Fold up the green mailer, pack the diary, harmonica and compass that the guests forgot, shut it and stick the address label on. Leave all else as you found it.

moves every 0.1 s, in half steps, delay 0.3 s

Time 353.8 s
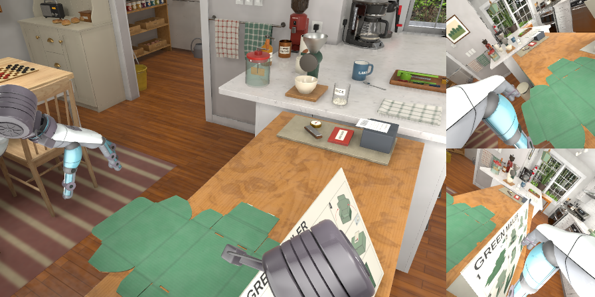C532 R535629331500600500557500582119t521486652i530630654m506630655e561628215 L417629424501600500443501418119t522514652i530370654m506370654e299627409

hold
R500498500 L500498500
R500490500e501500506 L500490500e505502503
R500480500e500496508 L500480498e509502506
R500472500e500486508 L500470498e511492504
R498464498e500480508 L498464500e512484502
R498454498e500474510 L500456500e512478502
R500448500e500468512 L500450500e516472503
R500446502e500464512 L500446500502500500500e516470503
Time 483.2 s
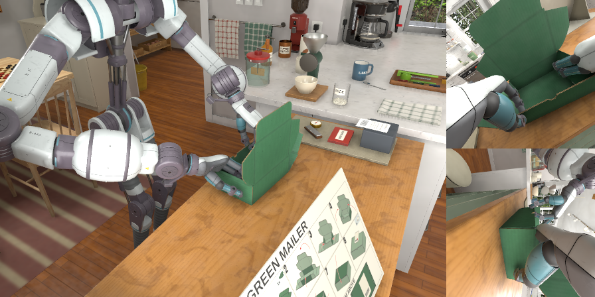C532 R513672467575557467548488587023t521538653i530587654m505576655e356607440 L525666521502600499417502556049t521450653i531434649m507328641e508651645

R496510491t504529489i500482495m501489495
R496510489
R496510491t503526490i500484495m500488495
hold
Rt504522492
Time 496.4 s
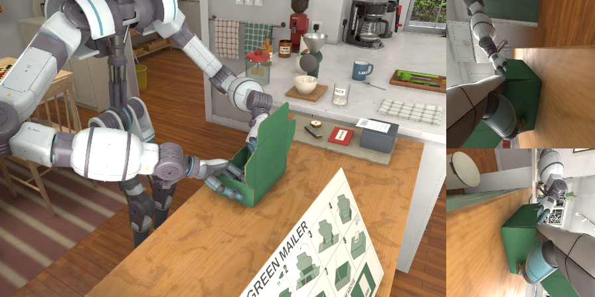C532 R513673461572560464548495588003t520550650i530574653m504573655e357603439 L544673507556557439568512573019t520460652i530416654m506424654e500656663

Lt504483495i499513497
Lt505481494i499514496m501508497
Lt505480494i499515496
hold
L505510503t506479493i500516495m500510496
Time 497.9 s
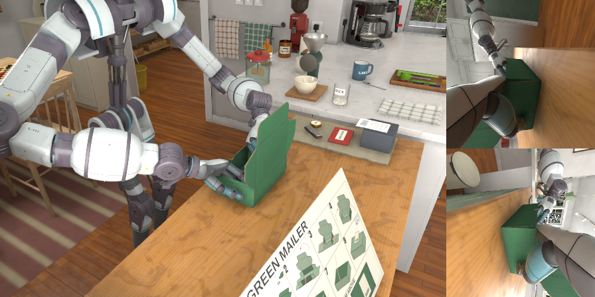C532 R512673461572560464548495588003t520550650i530574653m505573655e357603439 L544673507556558441566511574014t519457652i530419654m505425654e500656663

L504536501
Ri499495499 L504538499497502493500
L504540499498502491500
L502540498498504491500
hold
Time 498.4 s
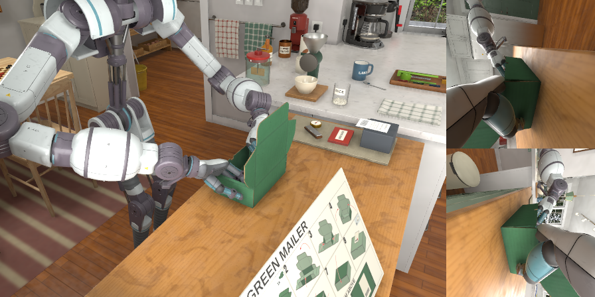C532 R512673461572560464548495587003t520550650i530575653m505573655e357603439 L544674507557559443565511575010t516455651i530423653m505426653e499656663

L503536496t510478492i500510496m501509497
Lm501508498
L503534496
L503524496494506489500
L501516494496502489500
L501514494
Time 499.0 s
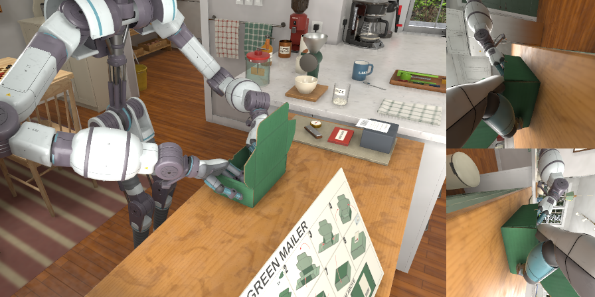C532 R512673461572560464548495587003t520550650i529575653m505573655e357603439 L545675508558561447562509578003t514452650i529429652m506428653e497658661

hold
hold
hold
R504502501t501511496i500497499m501491496
R504498501t499500500i500499500m500499500
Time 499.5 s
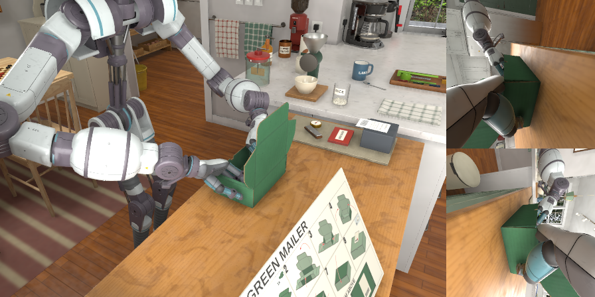C532 R512673461572560464548495588003t520550650i529575653m505573655e357603439 L545674508560560447562507578003t515452650i530429652m506428653e497659661

R504494501t500499500i500501500m500501500
R504492503
R504492503t499500499i500501499m500500499
R502488502502498500500t499500499m500501499
R499464504510502510500t499496499i500504500m500505499 Lt508477491i500511496m500509496
R494440507520506521500t499488501i500511501m500511499 L500516498497500493500
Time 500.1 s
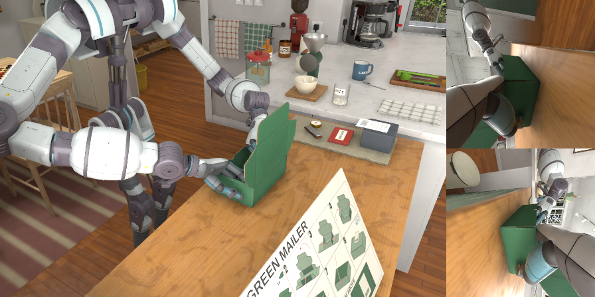C532 R512672461572559464548495588008t521547651i530577654m505575656e356603439 L545674507560560446562507578003t516452650i530429652m506428653e497658661

R496436511526510522500t500484502i500514501m501510499 L500516498
R496448518527516516500i500512501m501505500
R500452520528520512500t501493501i500503500
R500454518529520510500i500497500e501484496
R503452517527520510500t501500500i500495500
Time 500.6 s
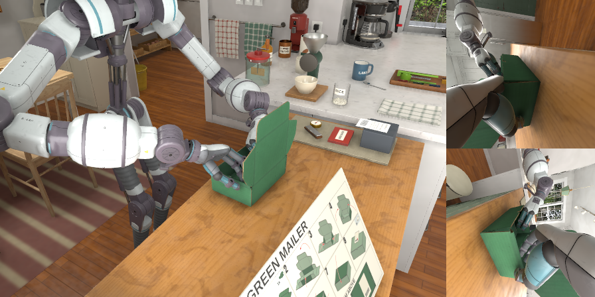C532 R511661463564571469552490585031t520535652i530588654m505585654e356597437 L545674507560559446563507578003t516452650i530428652m506429653e497658661

R503452515527522510500t500502500i500496500
R505454517525524507500i500497500
R507452516523526507500i500497500
R509454514521528506500
R512454513518530504500
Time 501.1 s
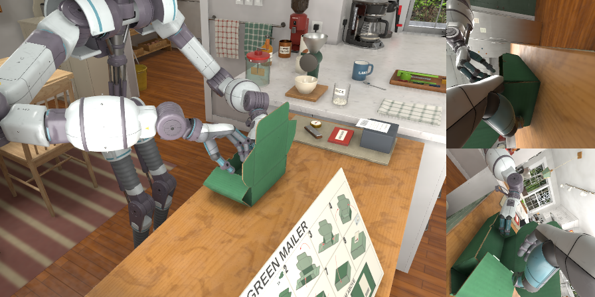C532 R510647468551583478569476568037t521529653i530589654m506586654e356594436 L545674507560559446563507578003t516452650i530429652m506428653e497658661

R511456515516532503500
R514456513516534503500
R514456511514534503500
R514456511514532503500
R514456511514532503500
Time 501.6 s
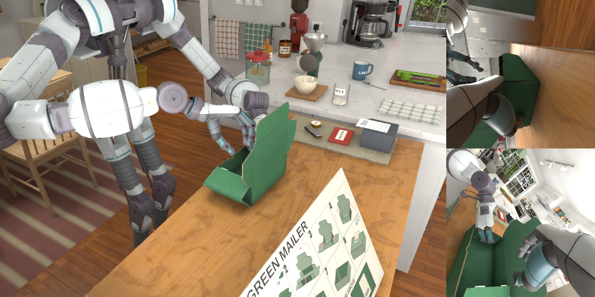C532 R511634473541589482585469542035t521530653i530586654m506586654e359596436 L545674507560559447562507578003t516452650i530429652m506428654e497658661

R516456511512534502500
R514456511512534502500
R514456513514534503500e553510501
R514456511514532503500
R516456510512532502500
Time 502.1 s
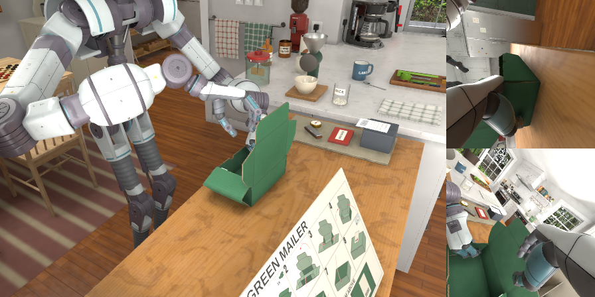C532 R514622476533593483594468509035t521530653i530586654m506586654e368602437 L545674507560559447562507578003t516452650i530429652m506428654e497658661

R521458508512534502500
R525462505512534502500
R539468498510534502500
R555474489506534501500
R573488481500530500500
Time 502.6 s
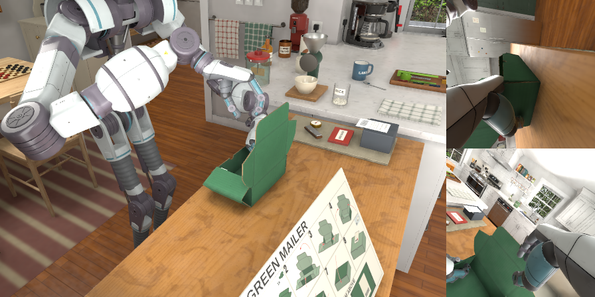C532 R517609479526595486592471475035t521530653i530586654m506586654e384605438 L545674507560559447562507578003t516452650i530429652m506428654e497658661

R579498473496526497500e583504521
R553502480496516497500e551500513
R520504492e517500506
hold
hold
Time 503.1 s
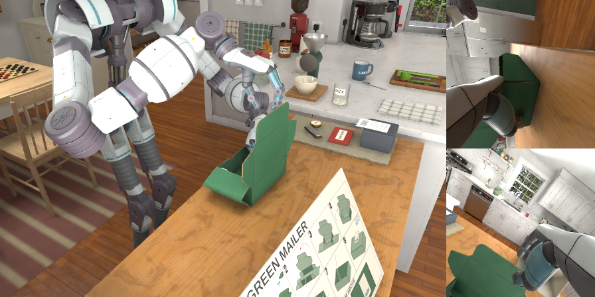C532 R532603475523596484580472447035t521530653i530586654m506586654e408607443 L545674507560559447562507578003t516452650i530429652m506428654e497658661

R502504498
hold
R504504501
R504508501
hold
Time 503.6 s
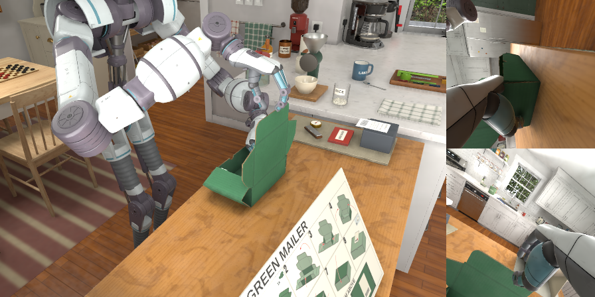C532 R534603474523596482579471446035t521530653i530586654m506586654e410607444 L545674507560559447562507578003t516452650i530429652m506428654e497658661

hold
hold
R502510498t500501500i500498500m500498500
R502518498t500504500i500496500m500495500
R502524498i500496500m500495500
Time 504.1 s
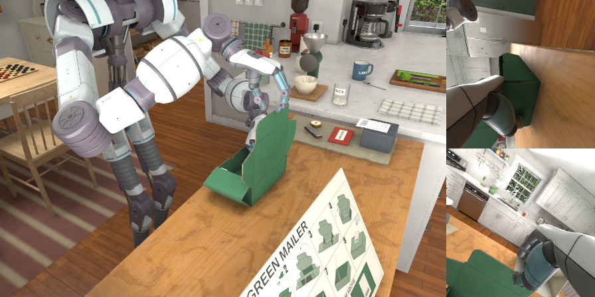C532 R535604474523596482579471446035t521530653i530586654m506586654e410607444 L545674507560559447562507578003t516452650i530429652m506428654e497658661

R502522498t500504500i500496500m500495500
R502522498t500503500i500496500m500495500
R502522498t500503500i500496500m500495500
R504524499t500503500i500496500m500495500
R504522499t500504500i500496500m500495500
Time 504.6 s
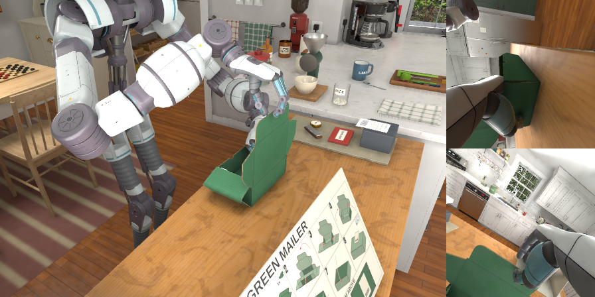C532 R535608474523596482579471446025t521535653i530581654m506580655e409609445 L545674507560559447562507578003t516452650i530429652m506428654e497658661

R502522500t500504500i500496500m500495500
R502520498t500504500i500496500m500495500
R502514498t500504500i500495500m500495500
Rt500504500i500495500m500495500
Rt500504500i500495500m500495500
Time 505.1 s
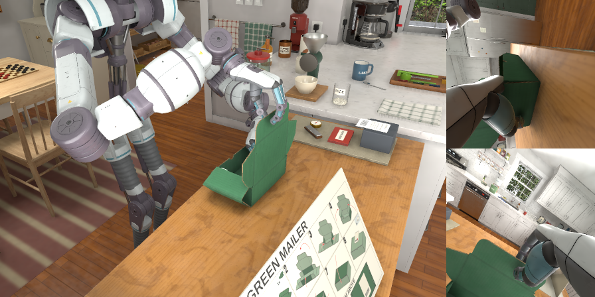C532 R535614474523596482579471446012t522540653i530574654m506571655e407611445 L545674507560559447562507578003t516452650i530429652m506428654e497658661

Rt500504500i500495500
Rt499500500i500498500m500499500
Rt501510496i500494497m500496497
R497504504495500493500t502521492i500488494m501492496
R488508510488500481500t503529488i499484492m501490494e464512497
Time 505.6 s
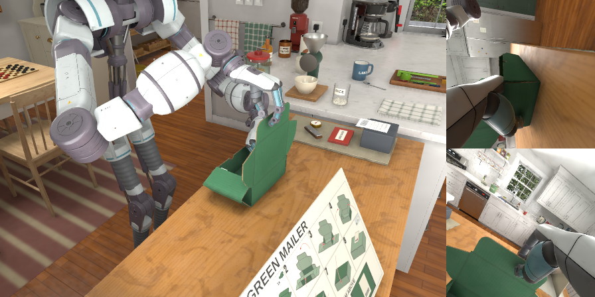C532 R535615474523596482579471446001t522544653i530567655m506566655e407612445 L545674507560559447562507578003t516452650i530429652m506428654e497658661

R481510512481500474500t503527489e452520496
R486514509479500471500e451528502
R493516505478500469500i501484493e454530505
R499518504478500469500m501489495
R504520503478500469500
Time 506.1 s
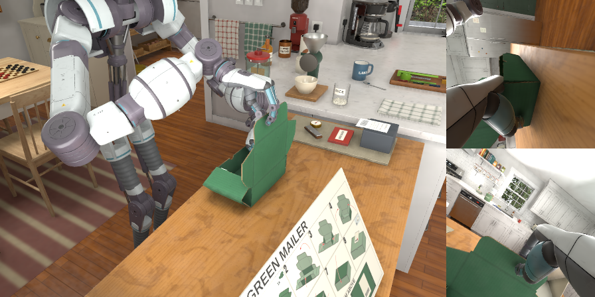C532 R532615476536589473574455450000t521547652i528565653m506565654e400614445 L545674507560559447562507578003t516452650i530429652m506428654e497658661

R508524500478500469500
R513530495478498469500
R522534490478498469500
R532540484479500471500e487538522
R543548478481500474500e499536524
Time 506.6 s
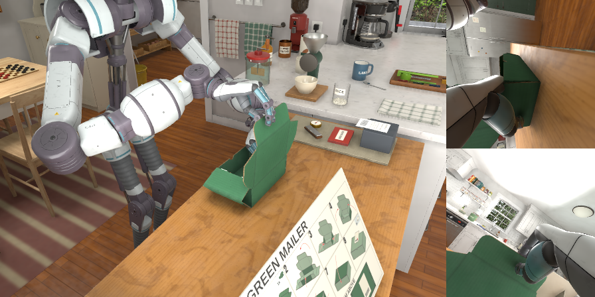C532 R532617475559568457556427461000t522549652i530567654m507567655e390623447 L545674507560559447562507578003t516452650i530429652m506428654e497658661

R550554474486498479500e507534524
R551562472490498488500e514528521
R548564473495498495500e520524521
R546564475498498498500e523522519
R541566478498500498500e521520519
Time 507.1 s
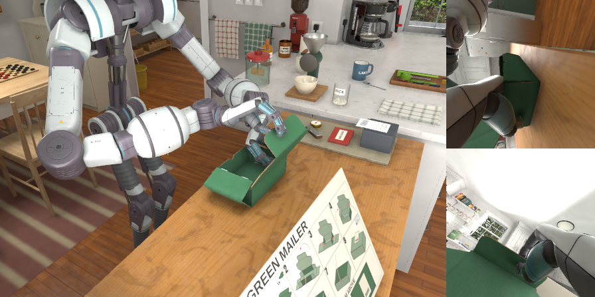C532 R542625469573545448537411474000t522549652i530566654m507566655e387632453 L545674507560559447562507578003t516452650i530429652m506428654e497658661

R537566481498500498500
R530562484499498496500
R523562488499498496500
R508532500498500498500
R489484514e491494494
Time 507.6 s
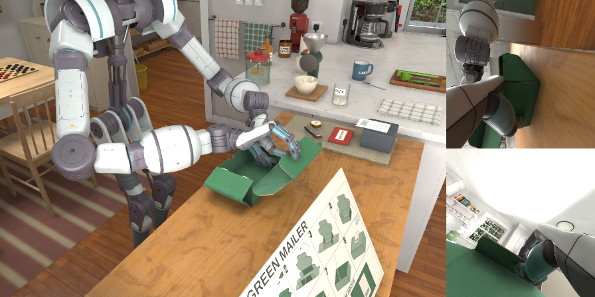C532 R552640462574540447533409477000t522548652i530566654m507566655e393637458 L545674507560559447562507578003t516452650i530429652m506428654e497658661

R475448523e481482482
R468438526504500503500e480480479
R464448527502500502500
R459456532t503526489i499485493m499490495
R451464537498500498500
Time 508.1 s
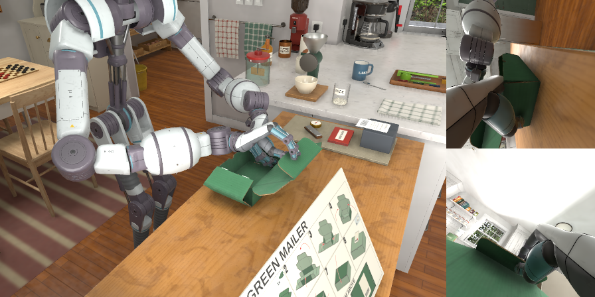C532 R550638464575538446532408478000t522548652i530565653m507566655e392638459 L545674507560559447562507578003t516452650i530429652m506428653e497658661

R449468540499500496500e467494491
R447474540497500495500
R445482540497500495500
R455494531497500495500
R478500516
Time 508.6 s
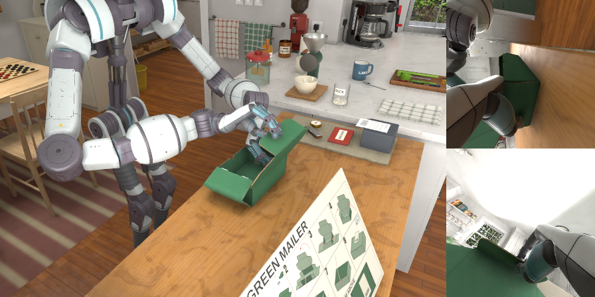C532 R537626473576536446530407479000t521548652i531565653m505565654e384636455 L545674507560559447562507578003t516452650i530429652m506428654e497659661

hold
hold
hold
L504520499495506497500
L507526497493510496500
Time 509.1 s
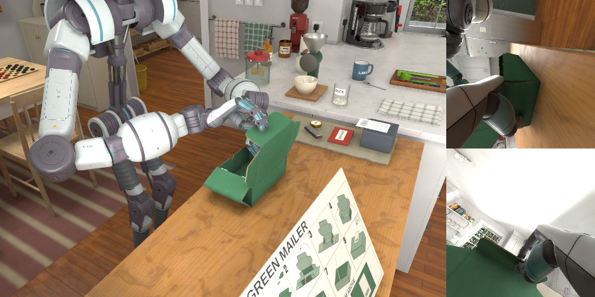C532 R529624478577533445527406481000t521548652i531565653m505565654e378637456 L545674507560559447562507578003t516452650i530429652m506428654e497658661

L509530496493512496500
Rt503527488m502491496 L509534496495510497500
L509536496
L509538496495504493500
L507542495
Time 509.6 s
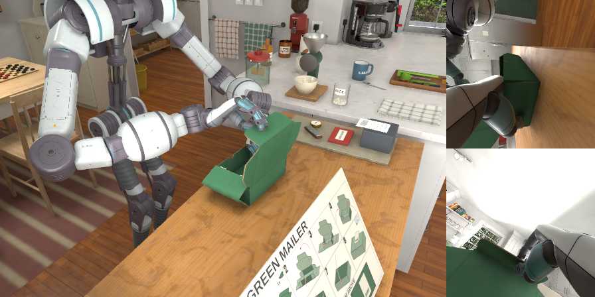C532 R528623479577533445527406482000t522548652i531565653m505565654e378637456 L545675507557559443565509575003t515452650i530429652m506428653e499656662

L507544495498502491500
L507546493498500491500
L507546493498500489500
L507546493500498490500
R509502496 L507548493500498490500
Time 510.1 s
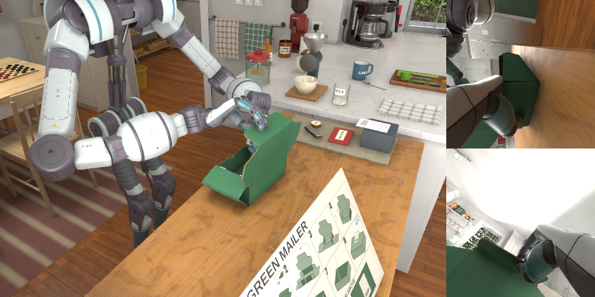C532 R528624479577533445527406481000t522548652i531565653m507565654e378637456 L545675507558560445564508576003t514452650i530429652m506428653e499656661

L507548493
hold
hold
hold
hold
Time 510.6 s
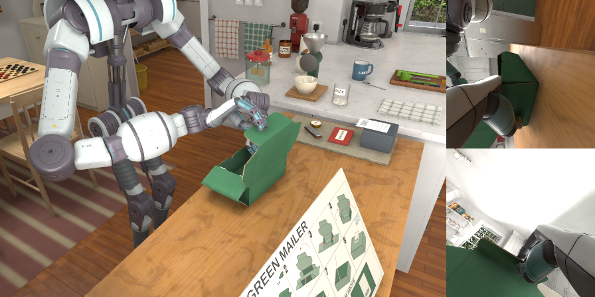C532 R528624479577533445527406481000t522548652i531565653m507565654e378637456 L545676507559560447563507577003t513451650i530428652m506428654e498658660

hold
hold
hold
hold
R506502499t501516494i499492497m500495498 L507538493498500491500
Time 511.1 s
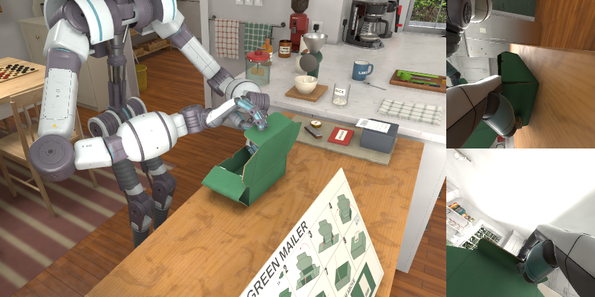C532 R528624479577533445527406481000t522548652i531565653m507565654e378637456 L545676507559560447563507577003t513451650i530428652m506428654e498658660

R504500501t500501500i500499500m500499500 L509530494495502493500
R504498501t500499500i500501500m500501500 L509522496495504493500
R500496502e499492494 L509516496495504493500
R481482514502504502500t500500499i500501499m500501499e497492495 L507514493
R464468525505506507500i500501500m500501500e493494496
R459472520509500516500t500497500i500505500m500504500e480478486
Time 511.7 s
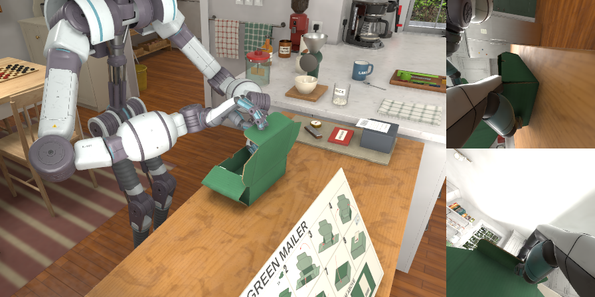C532 R528623479577533445527406481000t522545653i531566654m506566655e378637456 L545675507559560446564507577003t513452650i530428652m506428654e499657661

R466490507513492525500t500491500i500510500m500511500e469458471 L504516501497502495500
R475502495514486530500t500488501i500513501m500513500
R482510488514484531500t500488501i499513501m500514500 L502516498
R484512487516484532500t500489501i499512501m500512501
R486514487516482532500t500489500i499511500m499511500
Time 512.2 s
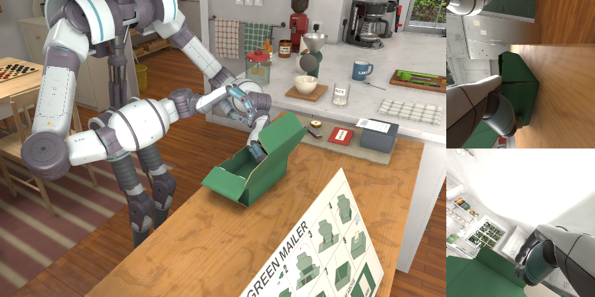C532 R519617483573545448538410476009t521542652i531572653m506571654e375631452 L546675506559559445565507576003t514452650i530428652m506427654e499657661

R487514485514482531500t500489500i500511500m499511500
R487514485514482531500t500489500i500511500m500511500
R489514485514480530500t500493500e474424470
R489516483514478530500
R488518481512476529500m500501500
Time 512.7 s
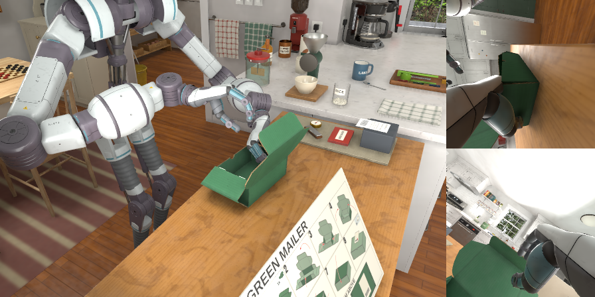C532 R515620481564568464563427474044t521525653i530590654m506590654e366614442 L545675506559559445565507576003t514452650i530428652m506427654e499656661

R488518479509474524500
R489518475508470522500
R491518476504466519500
R493518476503466513500
R493520476502464509500
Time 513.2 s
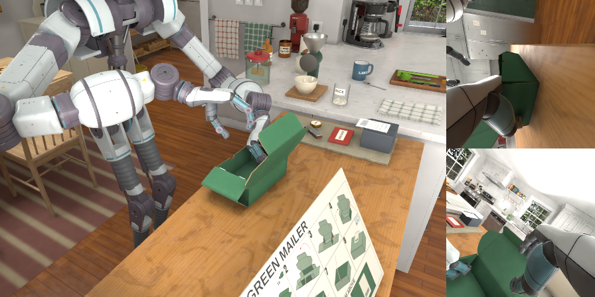C532 R510625478547587485586451485062t521517653i530599654m506599654e358596436 L545675506559559445565507576003t514452650i530428652m506427654e499657661

R495520474499464506500
R495520473499464504500
R497520477500466502500
R499518477498468500500
R499520477498470500500
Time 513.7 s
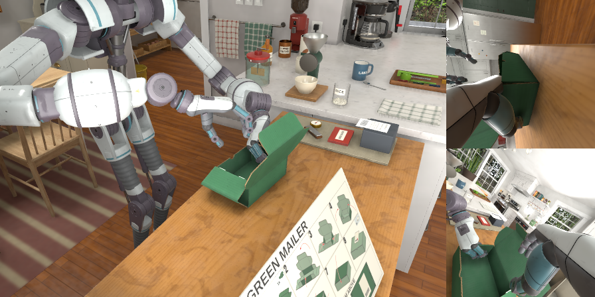C532 R506629473540592499591461514062t521516653i530599654m506599654e352583434 L545675506559559445564507576003t514452650i530428652m506427654e499657661

R499518477498470500500
R498522479498468500500e512530502
R499526477499466496500e513542505
R499532475500464492500
R502534470499466487500
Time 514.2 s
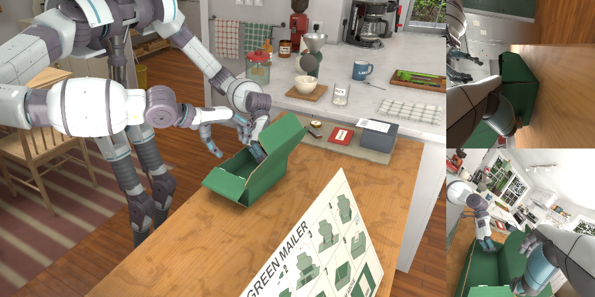C532 R505633467539592509583461541062t521516653i530599654m506599654e352581434 L545675506559559445564507576003t514452650i530428652m506427654e499657661

R504540470499468484500
R506548469500470480500
R509552467503472476500
R509554467503474474500
R508550471503478476500
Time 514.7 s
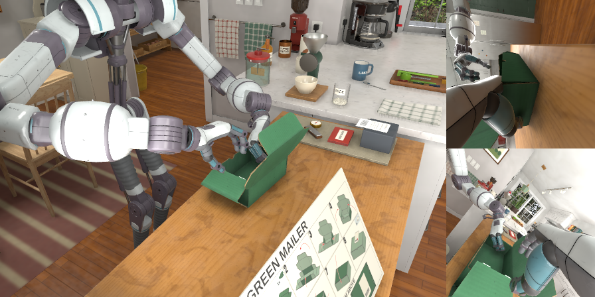C532 R505640460544588520561455565062t521516653i530599654m506599654e357593436 L545675506559559445564507576003t514452650i530428652m506427654e499657661

R508532483500488488500
R505512495500496498500
hold
hold
hold
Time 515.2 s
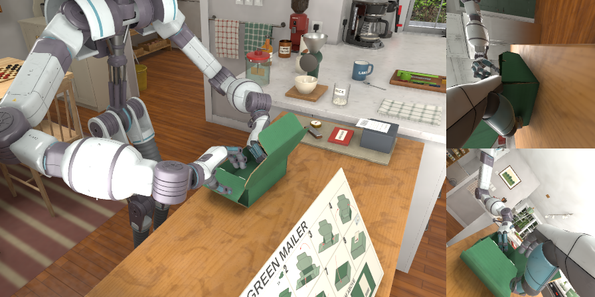C532 R507652453555576533535442574062t521516653i530599654m506599654e364608440 L545675506559559445564507576003t514452650i530428652m506427654e499657661

hold
hold
Re500524510
Re500544520
Re503550523
Re503550523
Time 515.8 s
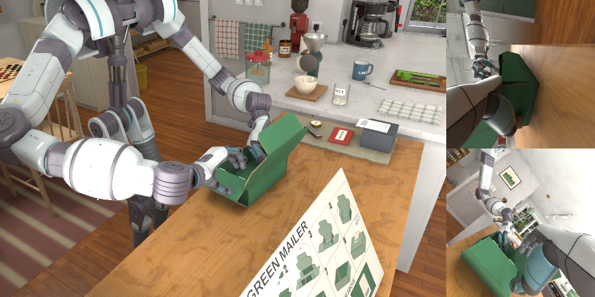C532 R507651453555577533535442574062t521516653i530599654m506599654e364608440 L545675506559559445564507576003t514452650i530428652m506427654e499657661

Re507552526
Re510552529
Re512552531
Re515554534
Re519556537
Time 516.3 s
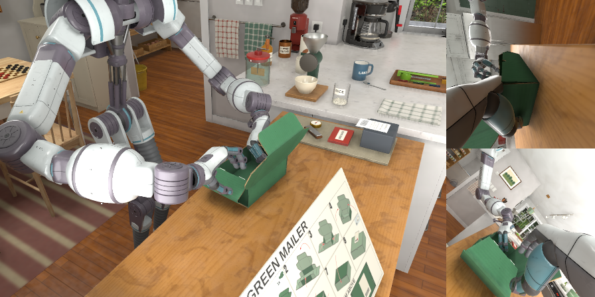C532 R507652454555577533535442574062t521516653i530599654m506599654e365621446 L545675506559559445564507576003t514452650i530428652m506427654e499657661

Re518546530
R502504500
hold
hold
R493530493508498489500
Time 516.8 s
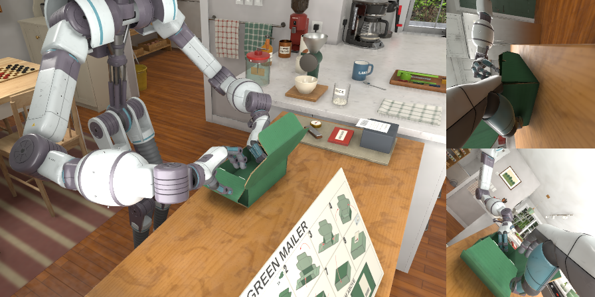C532 R507651453555576533535442574062t521516653i530599654m506599654e369636455 L545675506559559445564507576003t514452650i530428652m506427654e499657661

R486558489519494479500
R488574491523492476500
R496564497519494475500
R507536514506498483500
R517506528489502492500
